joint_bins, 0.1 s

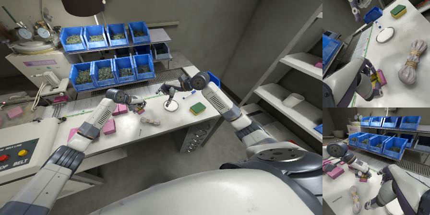R joints 26 44 -18 113 70 -66 30, 533 -166 903, -7 58 -81, 97 24 8, 64, tips 16 -7 124, 15 101 125, 6 44 74, -10 40 66, -21 39 60. L joints 48 11 -49 75 54 -66 -22, 605 -34 765, 1 -1 -100, -45 89 -2, 17, tips 17 -24 107, 17 -68 108, 6 -44 65, -10 -41 58, -22 -41 53. Torso joints 623. Base. Camera 124 -24 1331, 62 -20 -76, -31 -95 0

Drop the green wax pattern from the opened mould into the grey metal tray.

128 128 128 128 128 128 128 170 128 128 128 128 128 128 128 128 128 128 128 128 128 128 128 129 129 129 132 128 126 130 6 128 128 128 128 128 128 128 128 128 128 128 128 128 128 128 128 128 128 128
